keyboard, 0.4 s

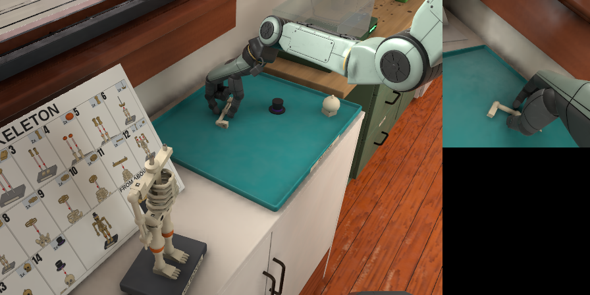R 6 669 991, -3 100 -6, -91 0 42, 10, tips 20 35 149, 21 76 150, 8 53 89, -13 48 80. Camera 694, 0 63 78, 100 0 0

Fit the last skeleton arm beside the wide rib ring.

> f1 x5 thumb 0 5 0 index 1 -3 0
